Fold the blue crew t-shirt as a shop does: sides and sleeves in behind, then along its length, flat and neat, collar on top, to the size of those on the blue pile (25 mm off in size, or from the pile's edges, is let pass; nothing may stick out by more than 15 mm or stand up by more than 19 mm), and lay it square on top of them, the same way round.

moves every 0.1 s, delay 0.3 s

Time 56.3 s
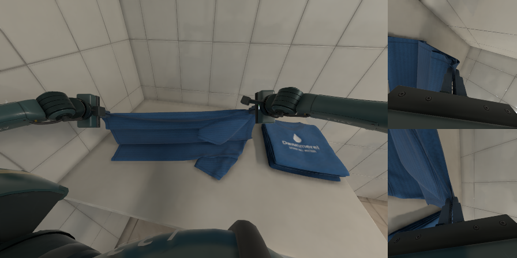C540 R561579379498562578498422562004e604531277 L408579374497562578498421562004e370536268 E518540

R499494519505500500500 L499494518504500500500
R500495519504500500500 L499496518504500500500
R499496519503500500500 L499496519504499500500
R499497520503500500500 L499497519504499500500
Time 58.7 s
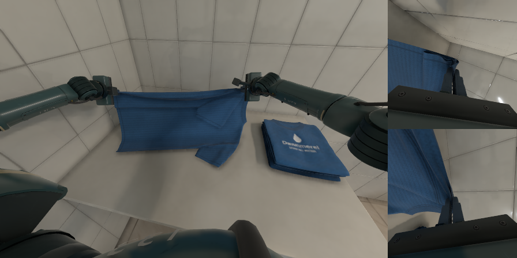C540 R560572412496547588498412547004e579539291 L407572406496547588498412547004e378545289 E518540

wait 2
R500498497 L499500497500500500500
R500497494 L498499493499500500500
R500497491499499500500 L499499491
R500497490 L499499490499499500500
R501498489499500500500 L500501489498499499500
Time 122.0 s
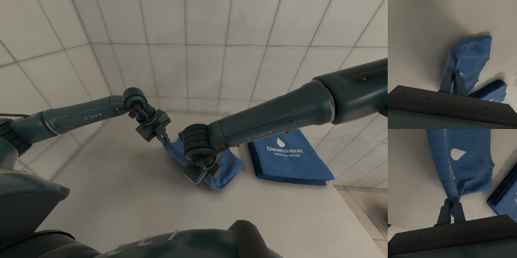C540 R509605314515595526565470570008e565515290 L469603350527595516565470570008e389554304 E518540

R488519486499500501500 L487519486498500502500
R488519487499500501500 L488518487
R488518487499500502500 L488517488499500501500
R488516488499500502500e492518504 L488517488
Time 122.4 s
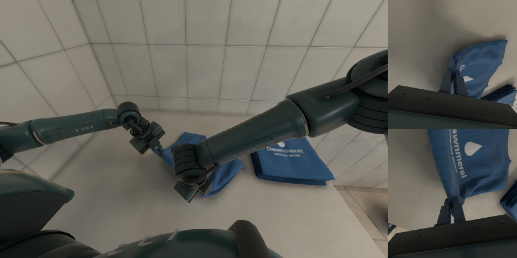C540 R503613307514596525565473571008e559521293 L463612343525596514565473571008e385554298 E518540

R489515488498500501500e495522504 L490516488499500501500
R490515489e498526504 L490515489498500501500
R491514490499500501500e499527503 L491514490498500501500
R492512491e500527502 L491513491
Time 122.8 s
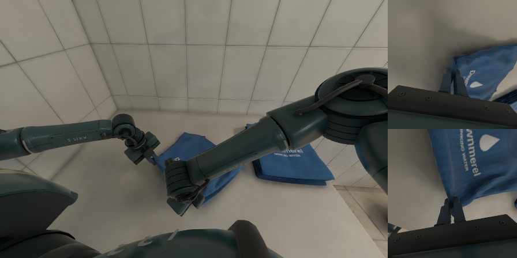C540 R498621302512597523566475571008e555528294 L458620338523596513566475571008e382553294 E518540

R492511492499500501500e501524502 L492512492499500501500
R493510493e498520500 L493510493
R494510494500500501500e499514500 L494509493
R495508494500500501500e500513500 L495508494500500501500
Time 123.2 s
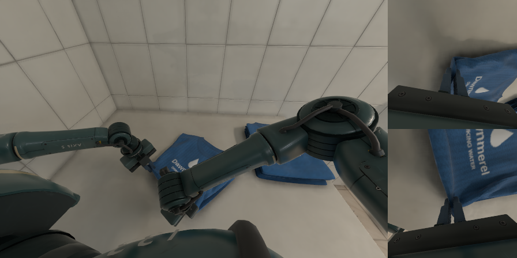C540 R494626298511597521566477571008e554540295 L454625334522597511566477572008e380553291 E518540

R497504496e500509500 L498504497e499500499
hold
L500500500
hold
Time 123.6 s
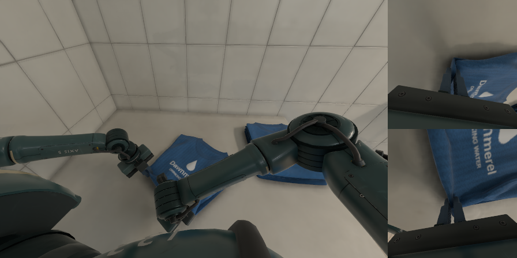C540 R492629295510597521566477572008e554545295 L452628332521597511566478572008e379552290 E518540

hold
hold
L500500501
L500501501
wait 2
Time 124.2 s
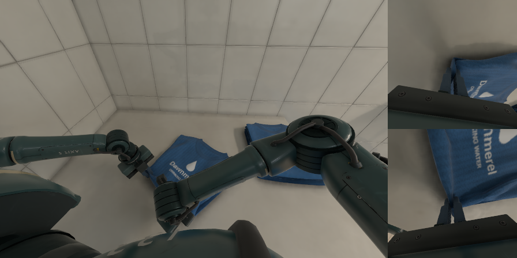C540 R492630295510597521566477572008e554546295 L452629332521597511566478572008e379552290 E518540

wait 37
R500500500500500500508 L499500500500500500508
hold
L500500500
hold
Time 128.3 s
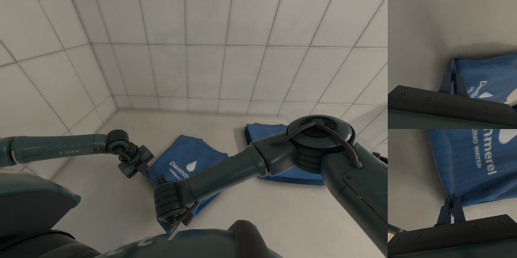C540 R492630295510597521566477572009e554546295 L452629332521597511566478572013e379552290 E518540

R500500500500500500508 L500500500500500500508
L500500500
R500500500500500500508 L500500500500500500508
hold
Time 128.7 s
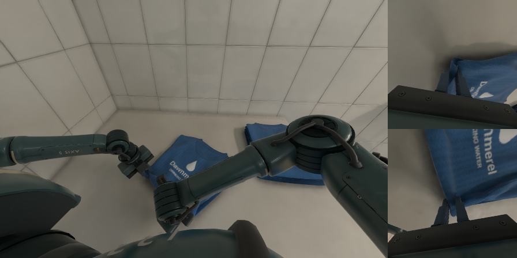C540 R492630295510597521566477572024e554546295 L452629332521597511566478572024e379552290 E518540

R500500500500500500508 L500500500500500500508
L500499500
R500499500 L500499499
hold
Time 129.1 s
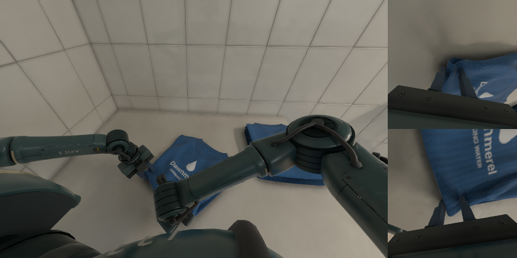C540 R492630295510597521566477572039e554546295 L452629332521597511566478572040e379552290 E518540

R499499499 L499499499
R499498499
R499498499 L499498499
R498496498 L498495498
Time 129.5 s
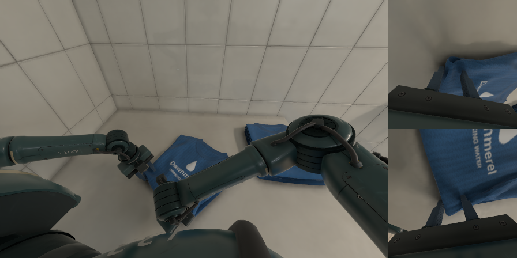C540 R492630295510597521566477572040e553545295 L452629331521597511566478572040e379552290 E518540

R496492496 L496492497
R495488494 L495489495
R495486493 L495486494
R495485495 L495484495
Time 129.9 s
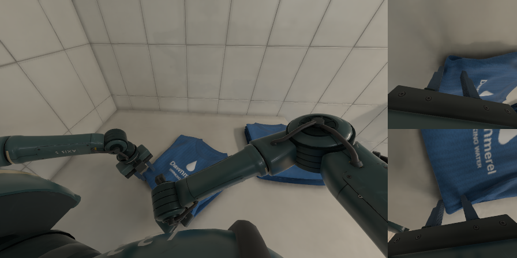C540 R491627294510597521566477572040e553545295 L451626331521597511566478572040e378550288 E518540

R496483497 L497483496
R501481501499500501500 L500481501499500500500
R506479506499500502500 L505478506498500501500
R511477513499500502500 L512476513498500501500
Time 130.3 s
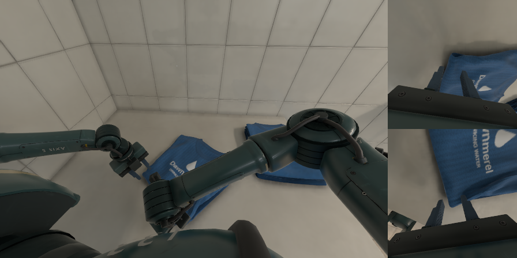C540 R489621292510597521566477572040e552541295 L449620328521597511566478572040e376547285 E518540

R516475518499499502500 L517476518498500501500
R519477521499499502500 L519478520497500501500
R520482523499500502500 L521482522
R520490523499500502500 L521489522498500500500
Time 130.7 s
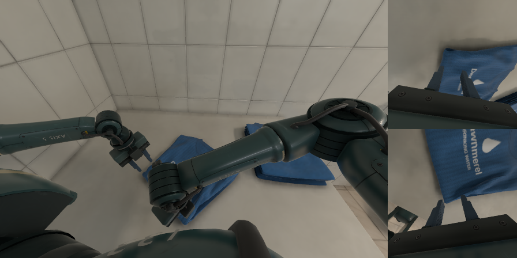C540 R494610297507598520566481572040e561536295 L454609333520598508566480572040e379549290 E518540

R519496523499500502500 L520496521498500501500
R518499523499500502500 L521499520498500501500
R518500523500500502500 L522500520498500501500
R519501523500500502500 L522502521498500501500
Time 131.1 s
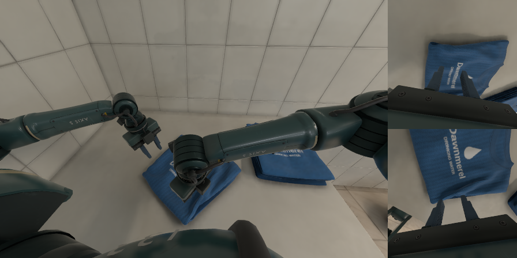C540 R502605307504598518567484573040e572533293 L462604343519598504567484573040e388554302 E518540

R519501524499500502500 L522502521498500501500
R519502525499500502500 L522502521
R519502525500500502500 L523502521499500500500e526501518
R519502524500500502500 L523503520498500500500
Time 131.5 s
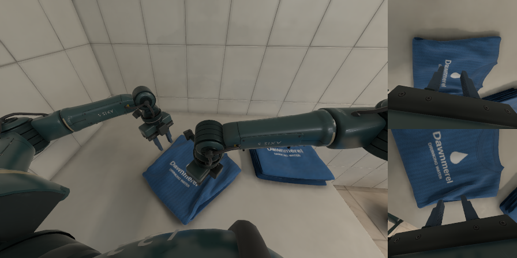C540 R510605317500599517567487573040e581535291 L472604352518598501567487573040e399558312 E518540

R519502525499500502500 L523503520498500501500
R518503525499500502500 L523504520
R518503524500499502500 L523504520499500501500
R517503523500499502500 L522504519
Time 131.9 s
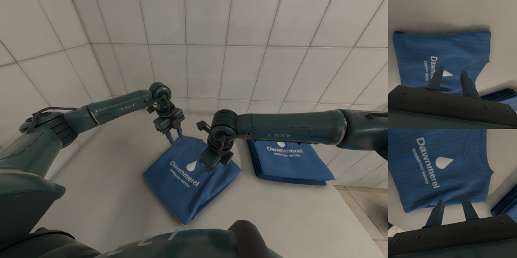C540 R519606328497599516567490573040e586537289 L482606361517599498567490574040e411559320 E518540

R517503522 L521504518499500500500
R516504521500500501500 L519505517499500500500
R514505520 L518506516499500501500
R513504519499500501500 L517505515
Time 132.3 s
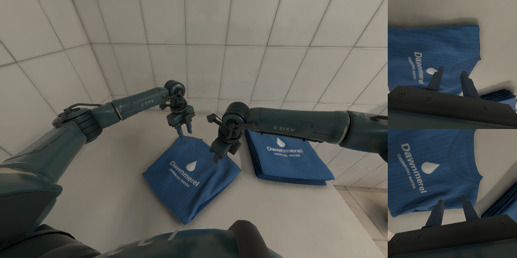C540 R527608338495599515567492574040e589539287 L492607370516599495567492574040e425559325 E518540

R512503517 L516504514499500500500
R511504515500500501500 L514504512
R509504512 L512504509
R505502507 L507502506500500500500
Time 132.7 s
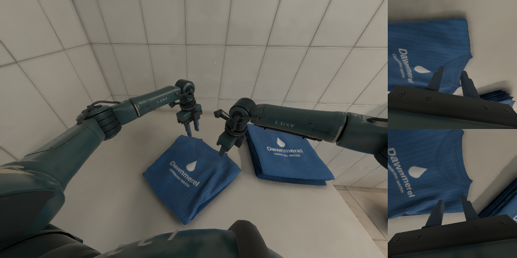C540 R533610346493599514567494574040e589542288 L499609376515599493567495574040e437559328 E518540

R501500503
L500500500
hold
hold
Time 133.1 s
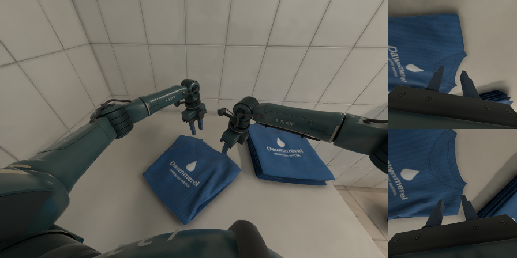C540 R535611350492599514567495574040e589543288 L503610379515599493567495574040e443558328 E518540

B500504508
B500511522
B500519538
R498500500500500500500 B500525551
B500529560
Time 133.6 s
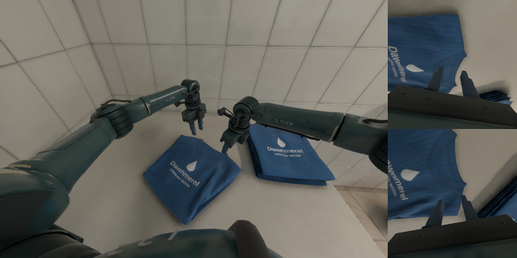C540 R535611350492599514567495574040e586543289 L502610379515599493567495574040e440558328 E518540

B499531564
B499530562
B500527556
B500522546
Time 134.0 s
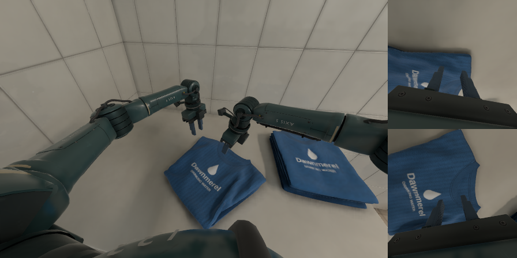C540 R535611350492599514567495574040e585543290 L503610379515599493567495574040e438558327 E518540

B500515532
B500507515
hold
R502500500
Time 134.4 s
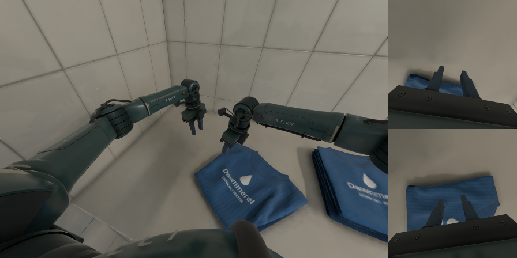C540 R535611349492599514567495574040e588543288 L503611379516599493567495574040e442558328 E518540

hold
hold
hold
hold
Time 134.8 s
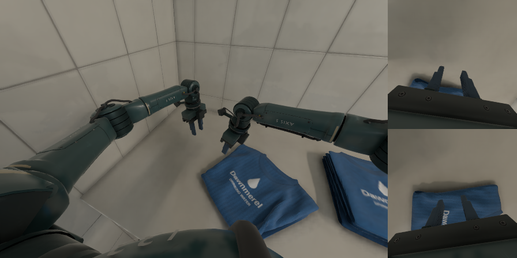C540 R535611350492599514567495574040e589543288 L503610379515599493567495574040e443558328 E518540

R502501501500498499516
R504502502500495499500
R505502503500493499500
R506502504500492498500
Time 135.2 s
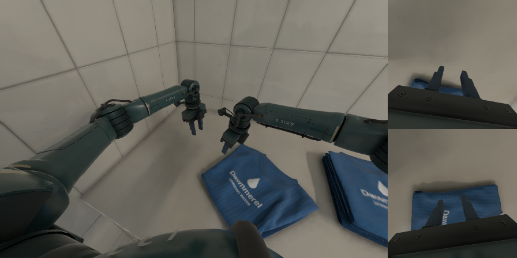C540 R535611350492599514566495575040e589543288 L503610379515599493567495574040e443558328 E518540

R507503504500491497500
R507504504500490497500
R508504504500489497500
R509504505500488497500
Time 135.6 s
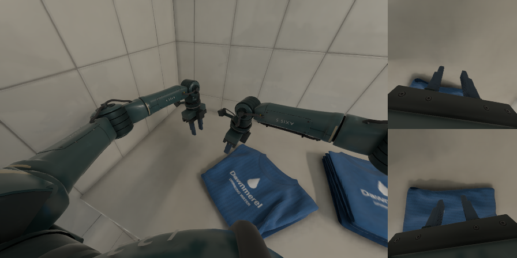C540 R538612351493599513556493582046e588544288 L503610379515599493567495574040e443558328 E518540

R510504505500487497500
R511504506500487497500
R511504506500487496500
R511504506500486496500
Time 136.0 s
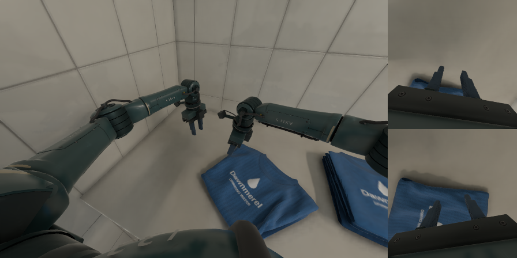C540 R542614353495599512540491591056e588544288 L503610379515599493567495574040e443558328 E518540

R511505507500485496500
R512505507499484496500
R512505507499484496500
R512505507500484496500
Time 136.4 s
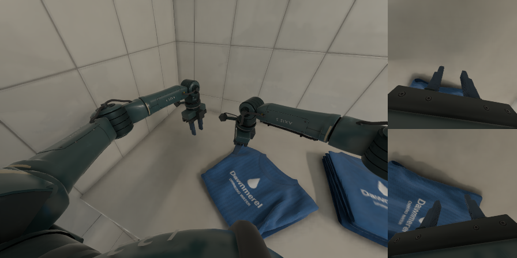C540 R547616356498599511519490598056e587546288 L503610379515599493567495574040e443558328 E518540

R512505507500484496500
R513505507500484496500
R513505507500484496500
R512505507500484496500
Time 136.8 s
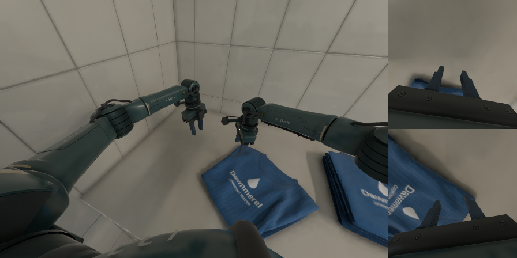C540 R552618359502600510494490599056e585547289 L503610379515599493567495574040e443558328 E518540

R512505507500484496500
R512504507500485496500
R512504507500485496500
R511505507500485496500
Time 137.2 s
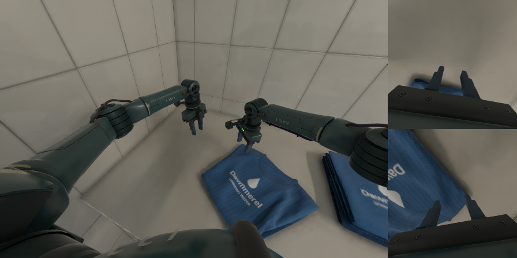C540 R558620362505599510469492595056e583548290 L503610379515599493567495574040e443558328 E518540

R511505507500486496500
R511504506500487496500
R510504506500487497500
R509504506500488497500
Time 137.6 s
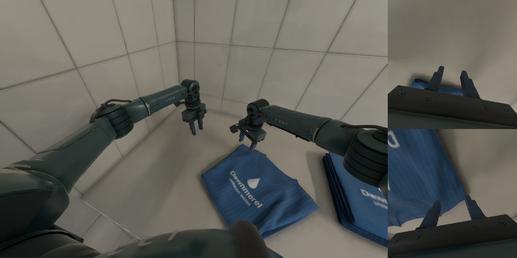C540 R563622365508599511449494586056e581550290 L503610379515599493567495574040e443558328 E518540

R508503506500489497500
R508503505500489497500
R507503504500491498500
R506502503500492498500
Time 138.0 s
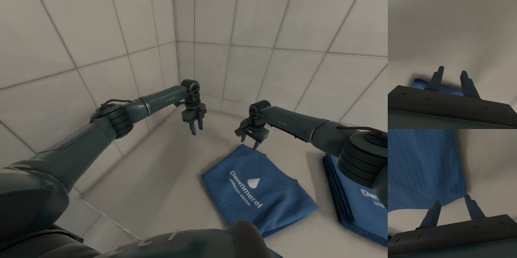C540 R567624368511599513433497574056e580551291 L503610379515599493567495574040e443558328 E518540

R505502503500493498500
R505502503500494499500
hold
hold
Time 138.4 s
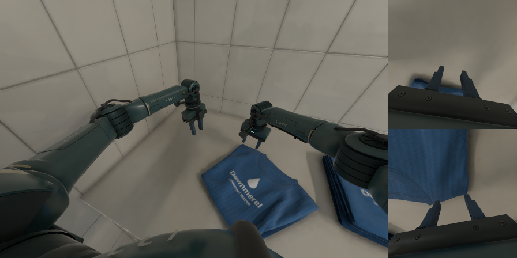C540 R570625369512598514424500565056e579552291 L503610379515599493567495574040e443558328 E518540

hold
R501502500
R502505500500499499500
R503508499500498499500
R504509498500498500500
